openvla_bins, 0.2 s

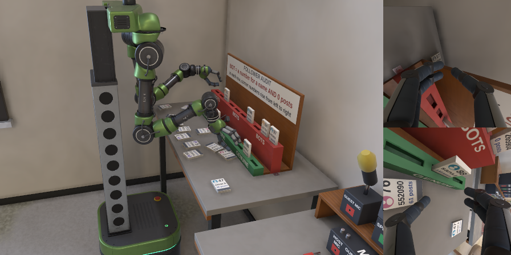R 192 83 1546, 62 78 -10, 40 -42 -81, 65, tips 0 -42 146, 12 41 147, -12 41 146. L 177 -302 2174, 80 53 30, 60 -68 -42, 14, tips 0 16 146, 12 -15 147, -12 -15 147. Base. Camera 824, 1 -90 -43

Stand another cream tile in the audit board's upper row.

108 115 168 152 146 140 133 128 128 128 128 128 128 128 128 128 149 138 153 90 121 158 28 128 128 128 128 128 128 128 128 128 128 128 128
